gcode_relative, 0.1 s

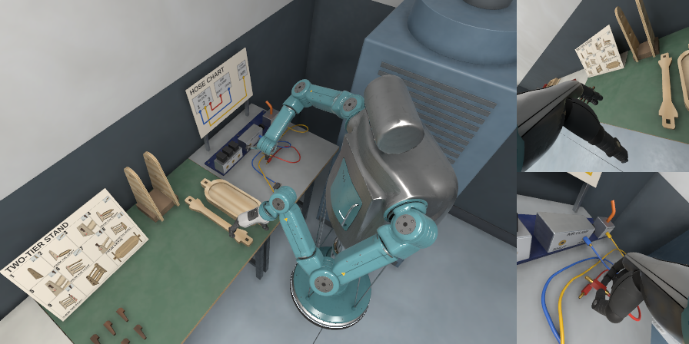R 311 -448 70, 3 -3 -100, -50 -87 1, 2, tips 18 35 106, 18 58 108, 7 44 63. L 469 62 286, 0 0 -100, -100 0 0, 96, tips 15 12 123, 21 -106 124, 4 -106 125. Base. Camera 511 608 1315, -8 -61 -79, -99 14 0

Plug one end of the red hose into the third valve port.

T1 G91 G1 X4.1 Y-3.7 Z-3.7 A-0.1 B-0.1 C-3.8 S0.0
